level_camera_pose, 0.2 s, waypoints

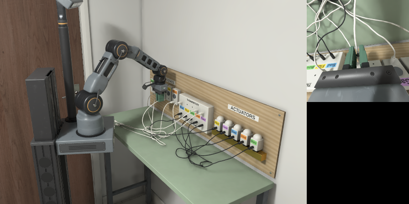R 40 655 1806, 2 100 1, -53 0 85, 12. Base. Camera 837, 0 35 94, 100 0 0
R510664701502600501447500585012 B500500500

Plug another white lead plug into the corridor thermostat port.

R514667703502600502448500585000
